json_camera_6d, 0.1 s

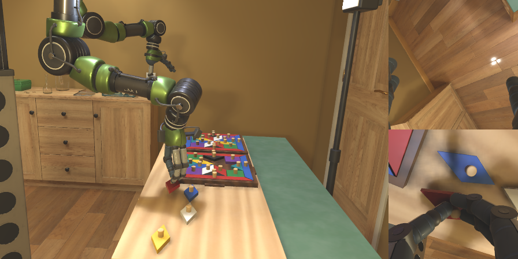R -55 129 926, 2 99 17, 51 13 -85, 2, tips 0 -9 145, 12 5 145, -12 14 147. L -159 -261 1646, 30 78 56, -63 60 -49, 126, tips 0 75 145, 12 -74 147, -12 -74 147. Base. Camera 427, 4 -97 -25
{"right": {"position": [-0.055, 0.129, 0.926], "rotation": [0.859, -0.102, 0.502, 0.512, 0.132, -0.849], "gripper": 0.002, "thumb": [0.000, -0.009, 0.145], "index": [0.012, 0.005, 0.145], "middle": [-0.012, 0.014, 0.147]}, "left": {"position": [-0.159, -0.261, 1.646], "rotation": [0.714, 0.204, -0.670, -0.633, 0.598, -0.492], "gripper": 0.126, "thumb": [0.000, 0.075, 0.145], "index": [0.012, -0.074, 0.147], "middle": [-0.012, -0.074, 0.147]}, "base": [0.000, 0.000, 0.000]}

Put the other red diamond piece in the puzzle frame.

{"right": {"position": [-0.045, 0.104, 0.939], "rotation": [0.841, -0.109, 0.531, 0.541, 0.128, -0.831], "gripper": 0.000, "thumb": [0.000, -0.006, 0.144], "index": [0.012, 0.005, 0.146], "middle": [-0.012, 0.008, 0.145]}, "left": {"position": [-0.159, -0.261, 1.646], "rotation": [0.714, 0.204, -0.670, -0.633, 0.599, -0.491], "gripper": 0.126, "thumb": [0.000, 0.075, 0.145], "index": [0.012, -0.074, 0.147], "middle": [-0.012, -0.074, 0.147]}, "base": [0.000, 0.000, 0.000]}
